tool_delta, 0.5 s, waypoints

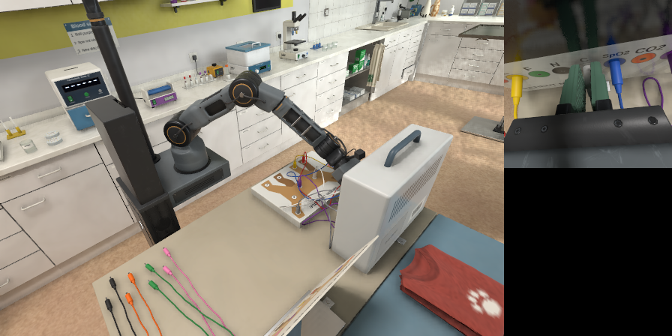R 326 583 652, 55 53 -65, -76 1 -65, 11. Base. Camera 699, -5 58 81, 100 8 0

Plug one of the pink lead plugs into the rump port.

R505501492500500500515 B500500500
